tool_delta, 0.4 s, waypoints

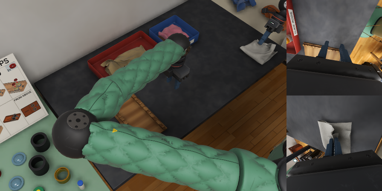R 598 1050 1100, -44 83 -35, 56 56 61, 4. L 120 939 748, 0 100 0, 63 0 -78, 36. Base. Camera 1091, 0 81 59, 100 0 0

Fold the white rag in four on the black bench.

R497518503507501507501 L500500500
